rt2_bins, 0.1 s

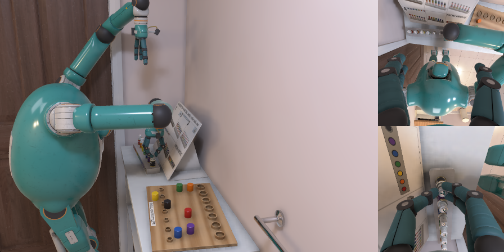R 378 -44 89, -7 0 -100, -100 -1 7, 6, tips 0 -12 144, 12 9 146, -12 13 147. L 340 -4 528, 0 0 -100, 0 -100 0, 126, tips 0 75 145, 12 -74 147, -12 -74 147. Base. Camera 30 -1487 723, 32 89 -32, 94 -33 3

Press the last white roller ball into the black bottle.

0 128 128 126 128 128 128 255 128 128 128 128 128 128 128 128 128 128 128 128 128 128 128 0 128 128 128 128 128 128 128 128 128 128 128 128
